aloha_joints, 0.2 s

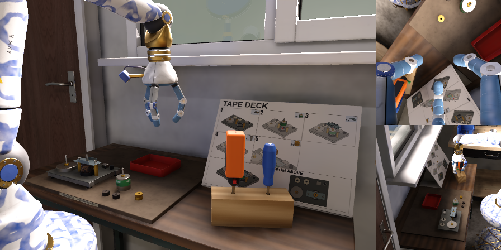R joints -23 5 -14 101 1 73 -29, 446 67 241, 2 0 -100, 79 61 2, 58, tips 0 -37 147, 32 18 146, -32 18 147. Torso joints 373. Base. Camera 45 -561 377, 60 77 -20, 79 -62 -1
[-0.404, 0.090, -0.250, 1.757, 0.023, 1.279, -0.503, 0.41, 0.000, -0.037, 0.147, 0.032, 0.018, 0.146, -0.032, 0.018, 0.147, 0.373, 0.000, 0.000, 0.000]

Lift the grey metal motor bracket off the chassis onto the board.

[-0.477, 0.077, -0.191, 1.815, 0.022, 1.241, -0.329, 0.41, 0.000, -0.037, 0.147, 0.032, 0.018, 0.146, -0.032, 0.018, 0.146, 0.373, 0.000, 0.000, 0.000]
